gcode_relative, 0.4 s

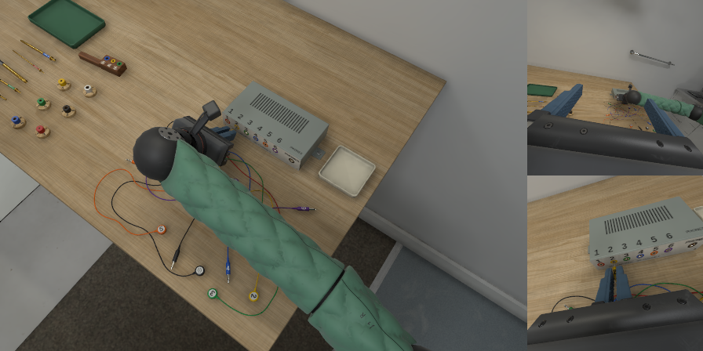R 950 -287 35, 64 -43 -64, -56 -83 0, 7. L 718 145 344, 67 -74 -8, -74 -67 5, 110. Camera 482 -369 734, 47 0 -88, 4 -100 1

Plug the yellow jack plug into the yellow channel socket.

T1 G91 G1 X3.6 Y-2.7 Z0.1 A0.0 B0.0 C0.0 S0.4
